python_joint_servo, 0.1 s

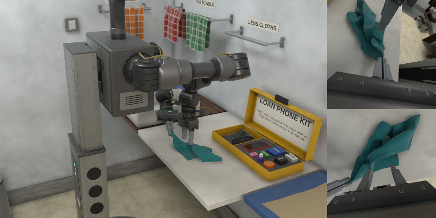R joints 91 6 -121 125 -63 -17 24, 341 -91 856, 0 1 -100, 1 -100 -1, 50. L joints 73 32 -121 121 -18 -12 -107, 315 33 835, -14 -68 -71, -98 -2 21, 2. Torso joints 771. Base. Camera -403 -1389 1648, 39 83 -39, 90 -43 1
right.servo_j([1.585, 0.103, -2.107, 2.187, -1.104, -0.291, 0.426])
right.gripper.move(0.050)
left.servo_j([1.272, 0.557, -2.107, 2.116, -0.319, -0.214, -1.862])
left.gripper.move(0.002)
torso.move(0.771)
base.move(0.000, 0.000, 0.000)

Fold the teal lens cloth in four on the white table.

right.servo_j([1.583, 0.132, -2.133, 2.244, -1.099, -0.330, 0.442])
left.servo_j([1.304, 0.563, -2.121, 2.131, -0.367, -0.219, -1.830])
left.gripper.move(0.005)
